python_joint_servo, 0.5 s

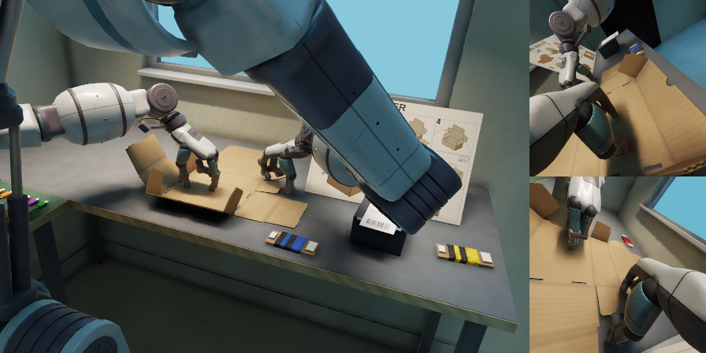R joints 42 34 -50 79 71 -46 -35, 704 -130 11, 5 8 -100, 56 82 10, 29, tips 23 23 135, 25 91 135, 8 54 93. L joints 35 28 -42 89 67 -69 -53, 600 62 23, 1 0 -100, -12 99 0, 32, tips 21 -22 153, 21 -94 154, 8 -55 84. Torso joints 566. Base. Camera -349 -413 575, 86 26 -44, 31 -95 5
right.servo_j([0.740, 0.593, -0.869, 1.375, 1.237, -0.810, -0.618])
right.gripper.move(0.029)
right.move_thumb(0.023, 0.023, 0.135)
right.move_index(0.025, 0.091, 0.135)
right.move_middle(0.008, 0.054, 0.093)
left.servo_j([0.615, 0.491, -0.725, 1.548, 1.168, -1.199, -0.924])
left.gripper.move(0.032)
left.move_thumb(0.021, -0.022, 0.153)
left.move_index(0.021, -0.094, 0.154)
left.move_middle(0.008, -0.055, 0.084)
torso.move(0.566)
base.move(0.000, 0.000, 0.000)

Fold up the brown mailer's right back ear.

right.servo_j([0.782, 0.585, -0.890, 1.444, 1.176, -0.843, -0.489])
right.gripper.move(0.022)
right.move_thumb(0.029, 0.030, 0.131)
left.servo_j([0.605, 0.484, -0.726, 1.512, 1.179, -1.181, -0.964])
left.gripper.move(0.017)
left.move_thumb(0.021, -0.028, 0.153)
left.move_index(0.021, -0.090, 0.154)
left.move_middle(0.008, -0.055, 0.082)
base.move(0.000, 0.000, -0.001)
